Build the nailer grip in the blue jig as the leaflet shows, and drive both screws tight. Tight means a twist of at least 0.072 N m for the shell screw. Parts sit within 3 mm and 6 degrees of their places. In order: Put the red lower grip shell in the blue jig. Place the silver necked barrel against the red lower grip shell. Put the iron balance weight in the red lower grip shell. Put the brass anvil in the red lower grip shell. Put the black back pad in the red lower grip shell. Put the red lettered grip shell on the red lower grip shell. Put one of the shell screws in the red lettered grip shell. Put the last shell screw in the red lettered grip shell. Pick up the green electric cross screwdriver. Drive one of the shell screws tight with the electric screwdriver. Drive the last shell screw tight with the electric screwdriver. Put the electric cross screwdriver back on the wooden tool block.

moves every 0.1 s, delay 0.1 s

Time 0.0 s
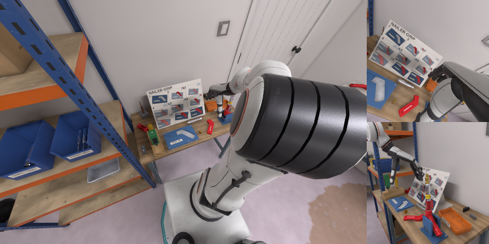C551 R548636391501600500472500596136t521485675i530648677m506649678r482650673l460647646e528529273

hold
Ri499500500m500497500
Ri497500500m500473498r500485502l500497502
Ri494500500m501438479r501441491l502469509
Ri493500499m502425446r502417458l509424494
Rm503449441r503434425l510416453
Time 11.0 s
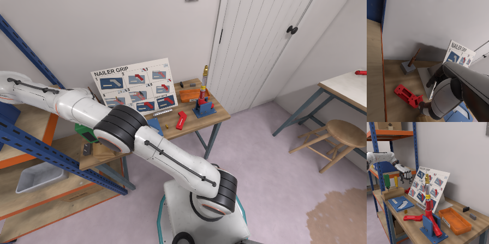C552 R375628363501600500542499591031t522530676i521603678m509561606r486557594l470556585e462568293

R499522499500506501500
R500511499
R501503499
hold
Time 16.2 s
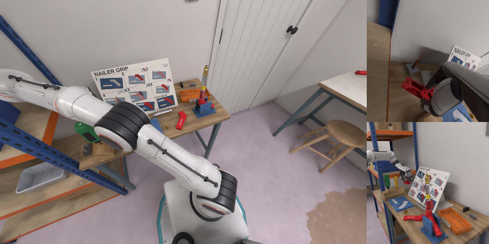C552 R373621364500600501527499596017t521540676i522593678m509564589r486561580l469559572e465563293

R505448503500480501500
R505454504501481501500
R506458503501481501500
R507463503500481501500
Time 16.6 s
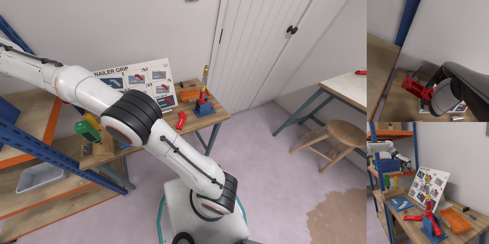C552 R375600365500600501497499600017t521540676i522593678m509564589r486561580l469559572e474554291

R508466503500481501500
R508468503500481501500
R509471503500481501500
R510476503500481501500
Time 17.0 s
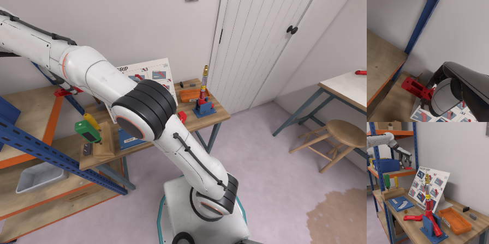C552 R378586367500600501468499595017t521540676i522593678m509564589r486561580l469559572e482547291

R511481502500481502500
R512485502500481502500
R513488502500481501500
R513491502500481501500
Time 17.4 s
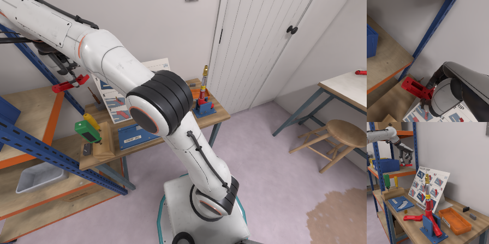C552 R382578368499600502442498582017t521540676i522593678m509564589r486561580l469559572e490543291

R514495501500481501500
R516498501500481501500
R516502501500482501500t503524493
R516506501499482501500
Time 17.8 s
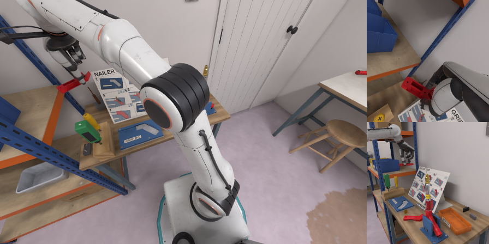C552 R388577369499600503421498561017t521540676i522593678m509564589r486561580l469559572e497539291

R518509500499481501500
R519511499499481500500
R520513498500481500500
R520517498500481500500
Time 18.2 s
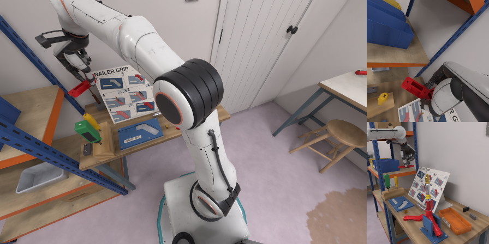C552 R395581369498600503407497536017t522540676i522593678m509564589r486561580l469559572e503537292

R520519498499481500500
R521521498499480500500
R522522498499481500500
R524524496499481500500
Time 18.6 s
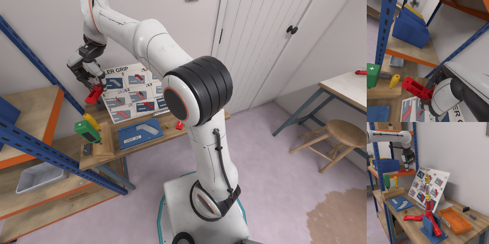C552 R403590368497600503400497507017t522540676i522593678m509564589r486561580l469559572e507537293

R524525495500481499500
R524527495500481499500
R525528495499481499500
R525528494499481499500
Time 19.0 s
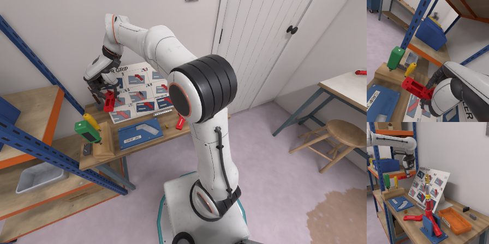C552 R412602367496600503402497479017t522540676i522593678m509564589r486561580l469559572e509537294

R526529493499480499500
R526528492499481499500
R527528492499481498500
R528528491500481498500
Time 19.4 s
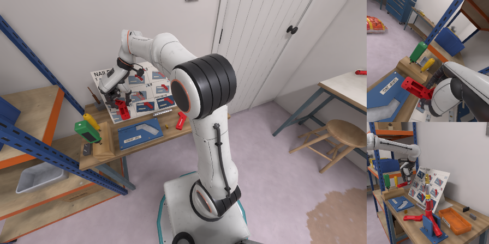C552 R423614364495600503412497452017t522540676i522593678m509564589r486561580l469559572e510537297

R528528490500481498500
R528526489499481498500
R528525489499480498500
R527524489500481498500
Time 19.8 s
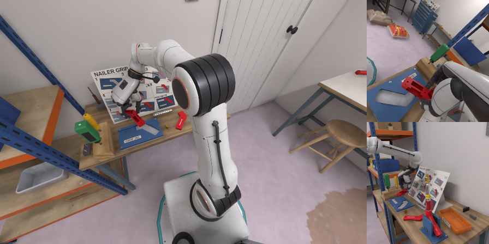C552 R435626360495600503430499429017t522540676i522593678m509564589r486561580l469559572e510538299

R525523490500483498500
R521522492499486498500
R514522494499491498500
R507521497
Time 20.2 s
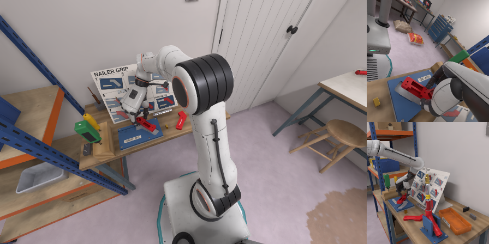C552 R444636356495600503448500414017t522540676i522593678m509564589r486561580l469559572e510539301

R503513498500499498500
R502504499
hold
Rt504524493
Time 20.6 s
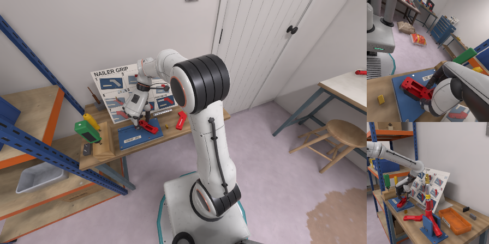C552 R445641356496600503450501413017t522540676i522593678m509564589r486561580l469559572e509540303

hold
hold
hold
hold
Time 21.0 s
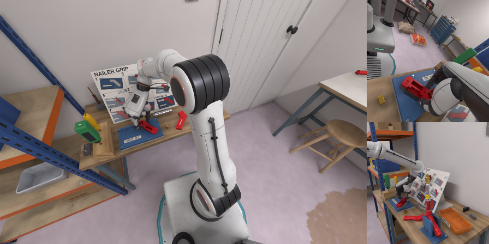C552 R445641356497600503450501413017t523540676i522593678m509564589r486561580l469559572e509540303

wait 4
R501502500499498499500
R501505501499497499500
R500505501
R501503500500499500500t501524493
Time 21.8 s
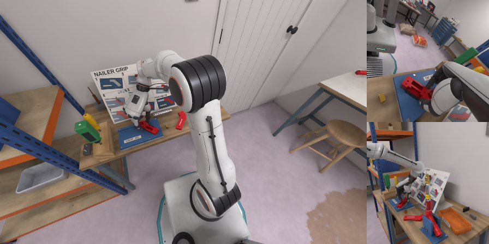C552 R445642356497600501452500412017t523540676i522593678m509564589r486561580l469559572e508541304

R501502499
R500501498
R501500498
R502500498
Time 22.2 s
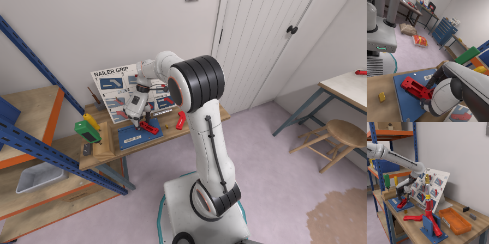C552 R445643356498600501453500412017t522540676i522593678m509564589r486561580l469559572e507541305

R503500499
R502500501
hold
R500499502499500499500
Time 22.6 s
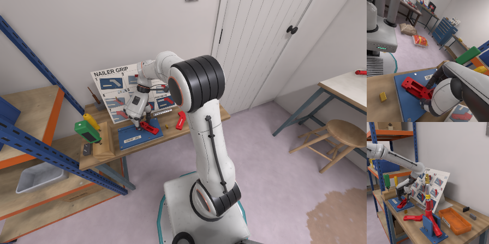C552 R445644356498600501453500412017t522540676i522593678m509564589r486561580l469559572e507541305

R499499501
R499500500
R499499498
hold
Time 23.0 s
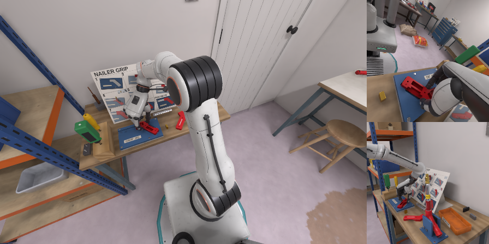C552 R445644357499600500453500412017t522540676i522593678m509564589r486561580l469559572e506542306

R501499497500500499500
R501500497
R502500498
R502500500
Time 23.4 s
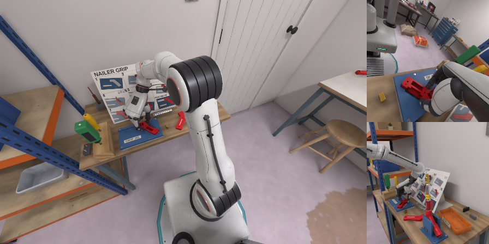C552 R445644356500600501453500412017t522540676i522593678m509564589r486561580l469559572e506542305

R502500500
hold
R501500500
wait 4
R501501500t501512497i501488497
Rt500499500i500499500
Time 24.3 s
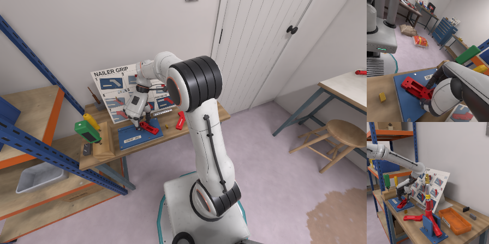C552 R445644356499600500453500412017t522540676i522593678m509564589r486561580l469559572e506542306

Ri500501500
Rt500499500i500502500
Rt500499500i500503500
Rt500498500i500503500
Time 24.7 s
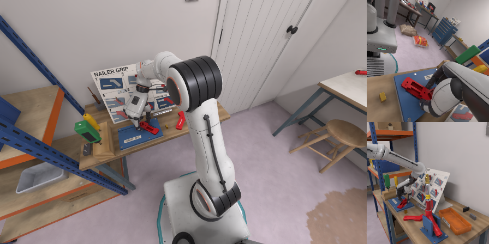C552 R445644356500600500453500412020t522538676i522595678m509564589r486561580l469559572e506542306

Rt500491500i500509500m500499506r500497504l501498505
Rt499490500i499510500m500499508r500496505l500498504
Rt499490500i499510500m500500508r500498509l501498508
Rt499494500m500500508r500500506l501499504
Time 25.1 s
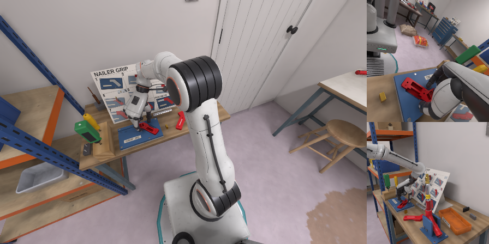C552 R445644356500600500453500412032t522530676i521603677m509563596r486558584l469557576e506542306

Ri500504501m500499507r500500503
Rt500501501m500499506r500499505l501499505
Rt501510499i501494499m500499501r500499503l501499503
Rt502520497i502484497m500500496r500501499l501500499
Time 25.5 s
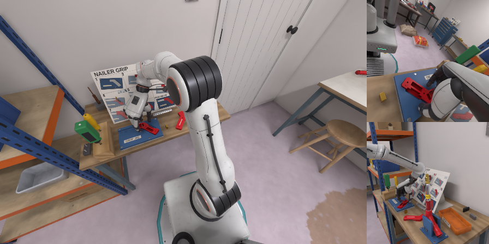C552 R445644356499600500453500412036t521527677i521606678m509562605r486557592l470555583e506542306

Rt502526494i503477495r500500496
R501493500t501512498i501489499m500500498
R502481501500501501500t499484505i499513504m500500502r500500501l500500501
R507477506501504501500t499450505i498548504m500500503r500500503l500500503
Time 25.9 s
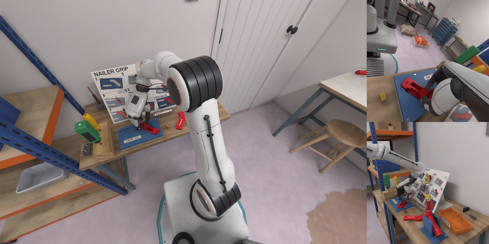C552 R445642356499600500452500412007t523547673i523589676m509562601r486557589l470556580e506542306

R514480515503508501500t499444500i499553500m499500503
R519486521503512502500m499500503r500500503l500500503
R520489522504514503500t500485497i500512497m500500502
R519493522504516503500
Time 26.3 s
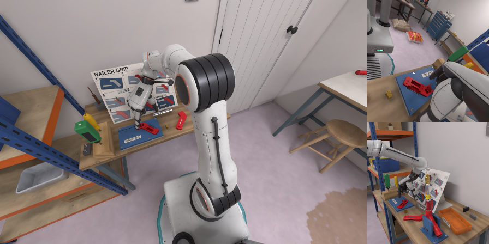C552 R451635364497600504441502420094t521488676i522645677m508562605r486557593l470556584e511539303

R517496521504517503500
R517500521505517503500
R516502520505517504500
R517504521505517504500
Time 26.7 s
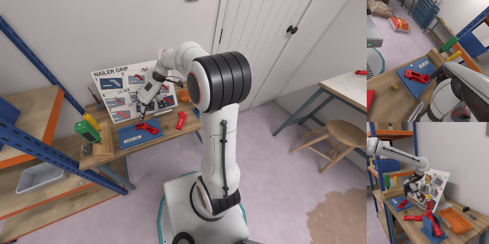C552 R458634373495599511422503437096t521486676i522645677m509562605r486557593l470556585e517537300

R519506522505516504500
R519507520504513504500
R517506518504510503500
R512503512503507502500
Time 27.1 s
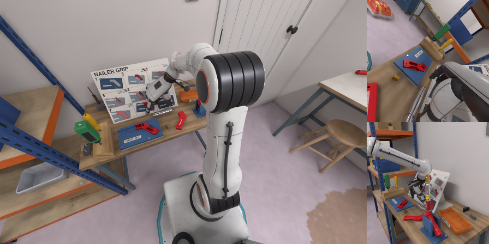C552 R465637383492598517410500456096t522486676i522645677m509562605r486557593l470556585e521536298

R506501505
hold
hold
hold
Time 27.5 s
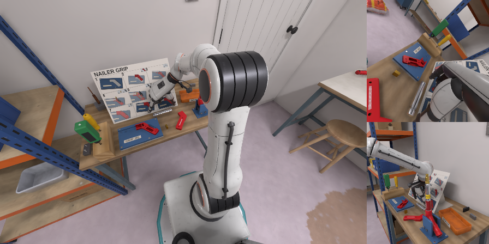C552 R467638386492598519408500460096t522486676i522645677m509562605r486557593l470556585e522536298

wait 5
R500499499
hold
hold
hold
R500501500497500499500
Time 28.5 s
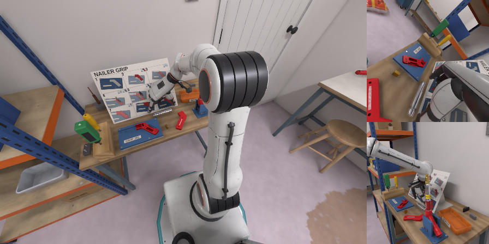C552 R467637386492598519408500460096t522486676i522645677m509562605r486557593l470556585e522536298

R500503501493500497500
R499504502490501496500
R499505502489501496500
R500509502491500496500
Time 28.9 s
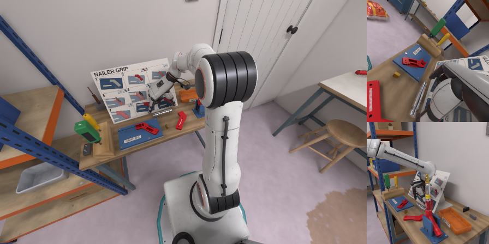C552 R467639386496600509408500460096t522486676i522645677m509562605r486557593l470556585e521538303

R500513501494500497500
R500514500497500499500
R500512499499500500500
R501510499
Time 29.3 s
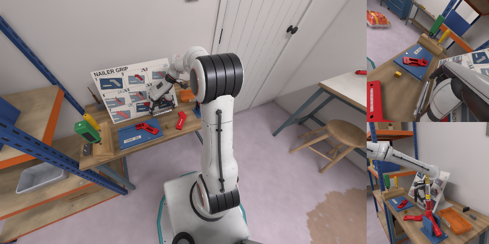C552 R467645386500600500408500460096t522486676i522645677m509562605r486557593l470556585e519542310

R501508499
R501505500
hold
hold
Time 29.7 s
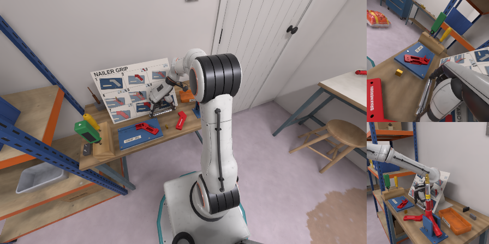C552 R467648386500600500408500460096t522486676i522645677m509562605r486557593l470556585e518543312

hold
Rt500509501i500495501
hold
hold
Rt500504501
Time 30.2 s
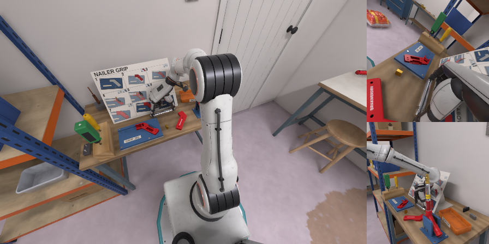C552 R467648386500600500408500460086t522492676i522638679m509562605r486557593l470556585e518543312

Rt500513502i500495501m500500497r500500497l501500497
Rt500521503i500487502m500499495r500500496
Rt500523503i500485503r500500496l501501496
Rm500500495r500500496l501501496
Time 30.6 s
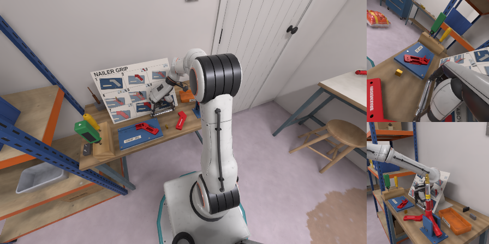C552 R467648386499600500408499460084t522493677i522636680m509561601r486557590l470556582e518543312

Rm500500495r500500496
Rm500500496r500501496l500501497
Rm500500496r500501496l500501497
Rm500500496r499501496l500501497
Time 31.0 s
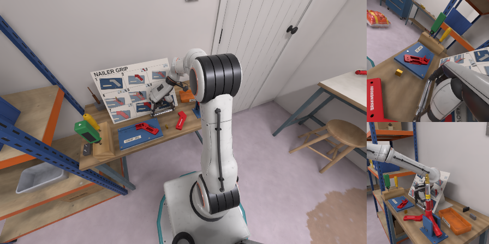C552 R467648386499600500408499460083t521494677i522636680m509561596r486558585l470557577e518543312

Rm500500496r499501496l500501497
Rm500501497l500501497
hold
Rm500502498r500502498
hold
